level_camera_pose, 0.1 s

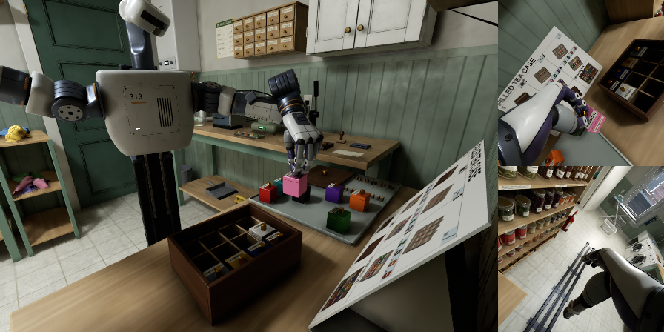R -495 21 318, 0 100 0, -57 0 -82, 96, tips 15 -12 123, 21 106 124, 4 106 125, -13 107 122, -28 104 102. L 115 194 544, 0 100 0, -34 0 94, 5, tips 15 -36 124, 24 -56 126, 7 -57 125, -10 -41 59, -22 -40 54. Base. Camera 376, 0 32 95, 100 1 0
R376505330500600500443500418096t500500500i500500500m500500500r500500500l500500500 L529549386500600500466500594005t500500500i500500500m500500500r500500500l500500500 B500500500

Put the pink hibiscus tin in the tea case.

L519549376500600500471500596000t501494498i499504499m500502499l501500500
